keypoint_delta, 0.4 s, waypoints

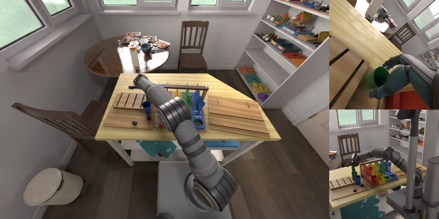R -103 562 582, 0 100 0, 25 0 97, 68, tips 12 -1 104, 18 80 105, 3 80 105. Base. Head 0 52. Camera 644, 0 78 62, 100 0 0

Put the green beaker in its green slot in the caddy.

R500510500499499495501499504t500499500i500500500m500500500
